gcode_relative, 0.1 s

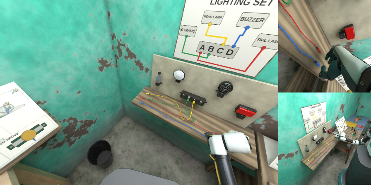R 412 -432 40, -13 -42 -90, 92 -38 4, 13, tips 18 28 107, 17 67 107, 7 43 74, -10 40 66, -21 39 59. Base. Head 13 41. Camera 92 14 649, 71 17 -68, 22 -98 -1

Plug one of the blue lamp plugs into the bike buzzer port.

G91 G1 X0.0 Y0.0 Z0.0 A0.0 B0.0 C0.0 S13.1
M100 (index) -0.4 1.1 0.9
M100 (middle) 0.0 1.0 0.8
M100 (ring) 0.1 -0.1 1.2
